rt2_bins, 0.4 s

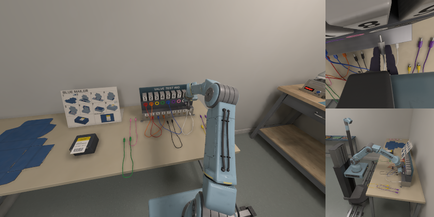R 738 -146 153, 45 0 -89, -1 -100 0, 11. Base. Camera 25 170 672, 78 -14 -61, -17 -99 0

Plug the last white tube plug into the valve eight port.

0 140 128 128 128 128 128 255 128 128 128
